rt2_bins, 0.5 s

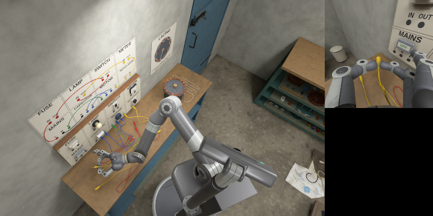R 369 571 1011, 19 93 -31, 98 -21 0, 5, tips 0 -16 158, 30 94 177, 0 12 161, -30 93 177. Base. Camera -119 443 2381, 47 -26 -85, -38 -92 7

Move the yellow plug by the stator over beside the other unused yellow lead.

0 111 166 124 128 128 138 255 128 128 128 128 128 128 128 128 128 128 128 128 128 128 128
